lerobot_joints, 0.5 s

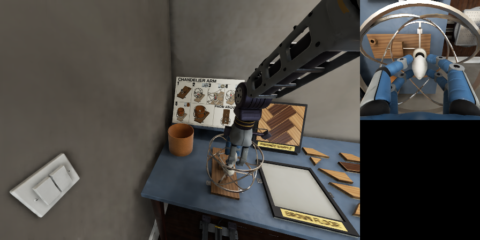R joints -13 12 122 1 46 -169, 694 95 198, 0 1 -100, -100 -2 0, 28, tips 19 -22 147, 18 22 147, -18 22 146, -18 -22 147. Torso joints 416. Base. Camera 296 211 590, 83 20 -53, 23 -97 0
{"j1.pos": -12.7, "j2.pos": 12.0, "j3.pos": 122.1, "j4.pos": 0.6, "j5.pos": 45.7, "j6.pos": -169.1, "grip.pos": 22, "thumb_x.pos": 18.8, "thumb_y.pos": -21.8, "thumb_z.pos": 146.9, "index_x.pos": 18.4, "index_y.pos": 21.9, "index_z.pos": 146.5, "middle_x.pos": -18.4, "middle_y.pos": 21.7, "middle_z.pos": 146.3, "ring_x.pos": -18.4, "ring_y.pos": -21.6, "ring_z.pos": 146.6, "t1.pos": 416.3, "forward.pos": 0.0, "left.pos": 0.0, "turn_left.pos": 0.0}

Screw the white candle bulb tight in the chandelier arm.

{"j1.pos": -12.7, "j2.pos": 11.9, "j3.pos": 122.1, "j4.pos": 0.6, "j5.pos": 45.7, "j6.pos": -169.0, "grip.pos": 6, "thumb_x.pos": 18.8, "thumb_y.pos": -10.3, "thumb_z.pos": 146.9, "index_x.pos": 18.4, "index_y.pos": 12.7, "index_z.pos": 146.5, "middle_x.pos": -18.4, "middle_y.pos": 14.2, "middle_z.pos": 146.3, "ring_x.pos": -18.4, "ring_y.pos": -12.1, "ring_z.pos": 146.7, "t1.pos": 416.3, "forward.pos": 0.0, "left.pos": 0.0, "turn_left.pos": 0.0}
